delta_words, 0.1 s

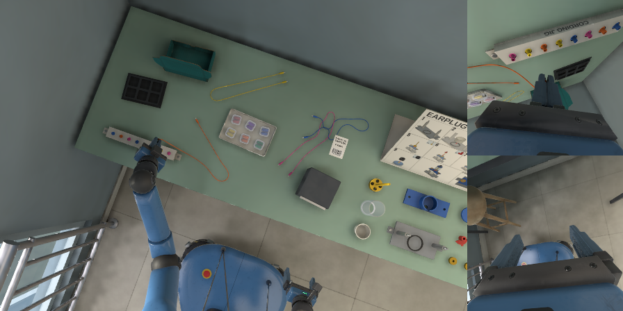R 249 1478 -312, 10 87 48, 92 10 -37, 94. L -275 1355 182, 3 76 65, -77 -40 50, 5. Base. Camera 2245, 0 99 10, 100 0 0

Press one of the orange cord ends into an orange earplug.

L left 15 down 1 near 13 tipnear 1 ccw 12 tipright 13 close 5
